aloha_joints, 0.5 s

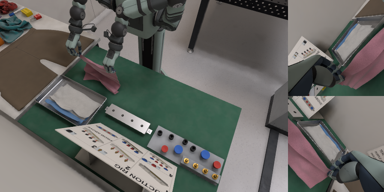R joints 144 30 59 122 63 -1 -2, 473 -129 144, -1 0 -100, 100 1 -1, 0, tips 14 30 105, 18 44 104, 4 41 101, -10 40 98. L joints 147 19 55 119 58 -3 6, 473 88 145, 0 0 -100, -100 -2 0, 0, tips 14 -30 105, 17 -43 103, 4 -41 100, -9 -38 96. Torso joints 619. Base. Camera 869 518 802, -45 -27 -85, -51 86 -1
[2.560, 0.333, 0.966, 2.086, 1.005, -0.058, 0.111, 0.00, 0.014, -0.030, 0.105, 0.017, -0.043, 0.103, 0.004, -0.041, 0.100, -0.009, -0.038, 0.096, 2.506, 0.520, 1.023, 2.127, 1.101, -0.018, -0.041, 0.00, 0.014, 0.030, 0.105, 0.018, 0.044, 0.104, 0.004, 0.041, 0.101, -0.010, 0.040, 0.098, 0.619, 0.000, 0.000, 0.000]

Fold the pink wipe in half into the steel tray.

[2.604, 0.319, 0.973, 1.979, 1.013, -0.132, 0.038, 0.00, 0.014, -0.036, 0.103, 0.017, -0.038, 0.101, 0.004, -0.039, 0.099, -0.009, -0.038, 0.096, 2.558, 0.524, 1.026, 2.033, 1.107, -0.082, -0.125, 0.00, 0.015, 0.034, 0.104, 0.017, 0.039, 0.102, 0.004, 0.040, 0.101, -0.010, 0.040, 0.098, 0.619, 0.000, 0.000, 0.000]
